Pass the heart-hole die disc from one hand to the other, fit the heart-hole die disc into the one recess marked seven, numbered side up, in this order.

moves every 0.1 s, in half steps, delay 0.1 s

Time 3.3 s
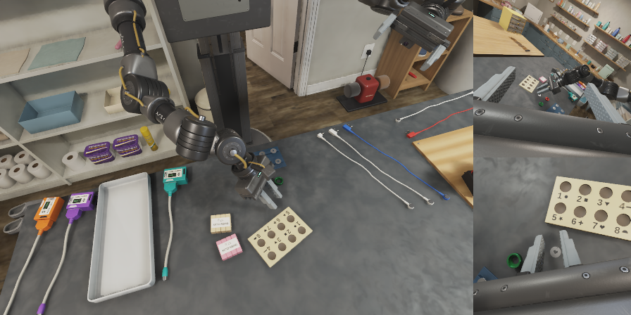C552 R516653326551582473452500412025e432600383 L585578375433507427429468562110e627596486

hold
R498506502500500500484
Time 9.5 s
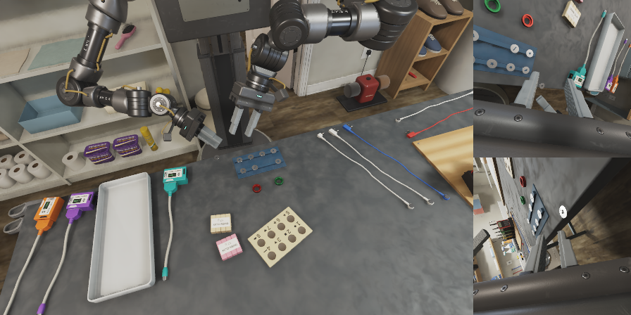C552 R475652380577548459453587514023e357618420 L494625365460580455420445474042e582572398

R500510500515516468500
R502510498515516468500
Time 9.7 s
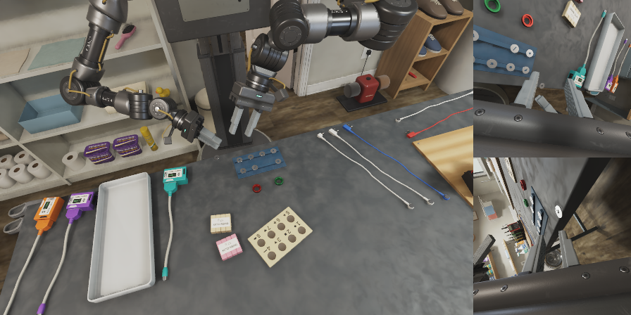C552 R474653380580542457464591522022e357621425 L494625365460580455420445474042e582572398

R502510496515516468500
R502508496515514470500
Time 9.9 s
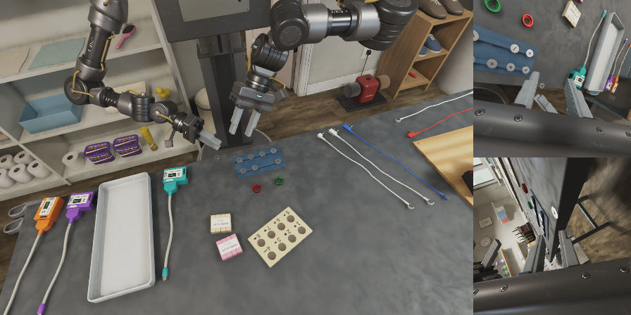C552 R475654380582536455475593529022e357623429 L494625365460580455420445474042e582572398

R502506494511512478503
R502504494506508488500
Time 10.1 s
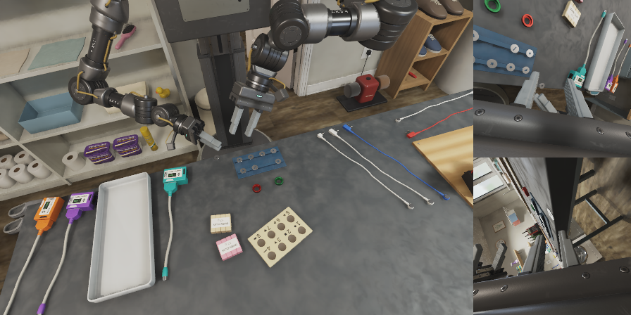C552 R475655379583530453486593534022e357625433 L494625365460580455420445474042e582572398

hold
hold
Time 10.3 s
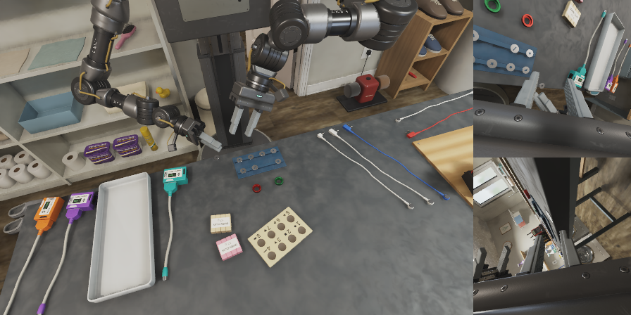C552 R475655378583528451490593536025e358627434 L494625365460580455420445474042e582572398

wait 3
R500500502500500500530
hold
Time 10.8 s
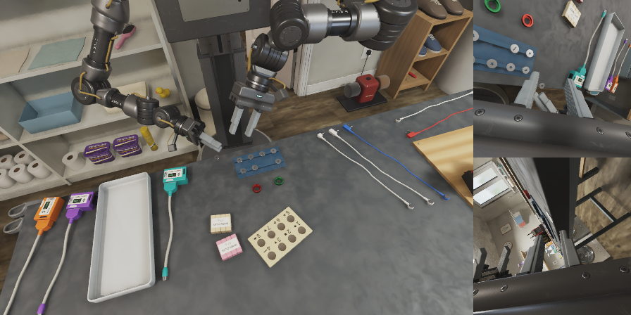C552 R475655379583528451490593536025e358627434 L494625365460580455420445474042e582572398

hold
hold
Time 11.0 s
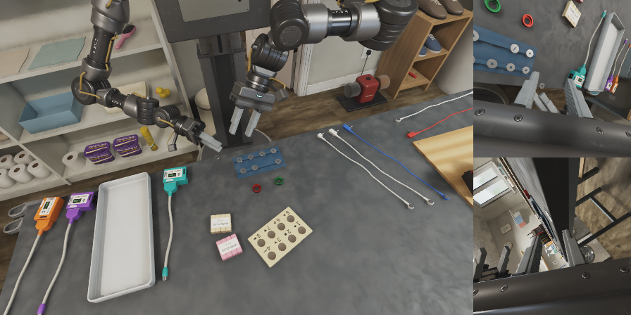C552 R475655379583528451490593536041e358627434 L494625365460580455420445474042e582572398

hold
hold
